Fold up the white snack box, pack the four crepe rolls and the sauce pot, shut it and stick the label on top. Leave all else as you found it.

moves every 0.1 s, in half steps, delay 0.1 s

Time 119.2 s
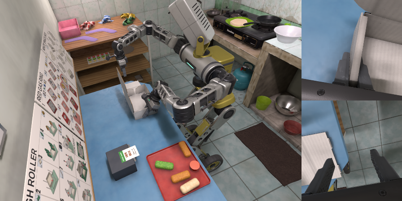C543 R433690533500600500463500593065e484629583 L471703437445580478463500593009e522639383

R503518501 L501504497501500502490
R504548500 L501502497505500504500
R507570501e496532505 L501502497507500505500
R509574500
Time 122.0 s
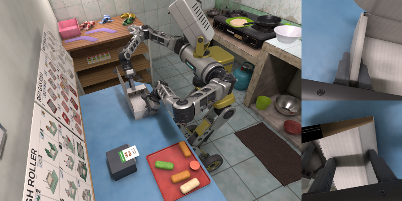C543 R454692485503591458461540583055e477631575 L471703437446581478463501593009e522639383

R500528500522508547496
R498524504509506545500
R498522505502506545490
R497522511502508545500
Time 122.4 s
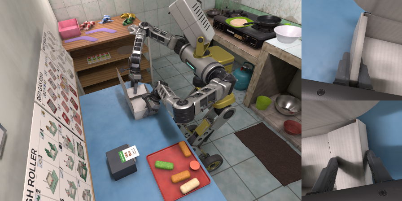C543 R453696485473590465456521587043e478627573 L471703436446581478463501593009e522639383

R498522508503510542490
R495522512507512537488e483506473
R495520512509512527500e481506470
R491518517511512515500e484512477
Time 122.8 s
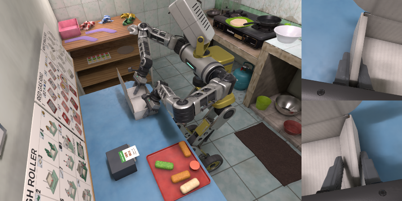C543 R453700488446580473460503592030e475628569 L471703437445581478463500593009e522639383

R489518518510510506500e490512490
R493514511505506502497
R494514510
R496510509503502501471
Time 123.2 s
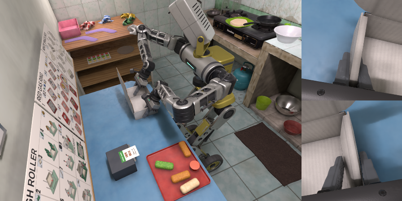C543 R452701488444579476462501593025e473630568 L471703437445581479463500593009e522639383

L498500497498500504500
hold
hold
hold
